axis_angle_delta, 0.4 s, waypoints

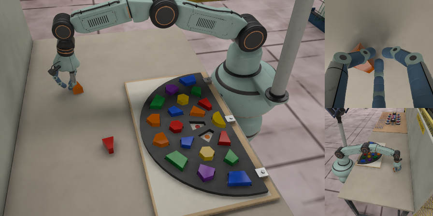R 722 -26 28, 13 0 -99, 46 -89 6, 14, tips 0 -15 146, 13 8 146, -12 7 147. Base. Camera 583 918 742, -19 -70 -69, -97 24 2

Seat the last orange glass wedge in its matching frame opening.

position: -1.4 0.0 0.6; rotation: 0.09 1.00 0.01 3.7; gripper: 1.4; thumb: 0.0 0.0 0.0; index: 0.0 0.0 0.0; middle: 0.0 0.0 0.0
base: 0.0 0.0 0.0
